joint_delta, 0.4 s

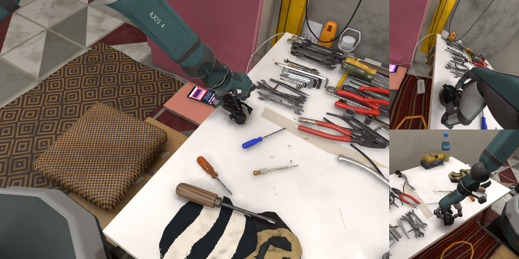R joints 25 60 87 -4 9, 665 -261 429, 6 8 -99, 84 -54 1, 26, tips 16 18 107, 16 75 108, 6 45 63. Torso joints 286. Camera 80 -556 1086, 53 37 -76, 58 -82 0

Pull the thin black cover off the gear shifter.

R505506496500534485t501510497i502491497m500500500
